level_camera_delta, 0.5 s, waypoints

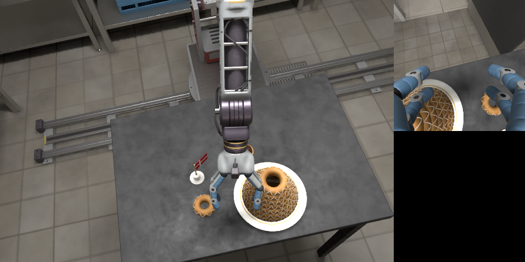R 16 905 291, -3 76 -64, -100 0 5, 84, tips 18 -51 147, 18 49 147, -18 49 147, -18 -50 147. Camera 1075, -8 87 49, 100 10 0

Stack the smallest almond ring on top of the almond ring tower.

R406593528500543501496t500503499i500499499m500499500r500502500
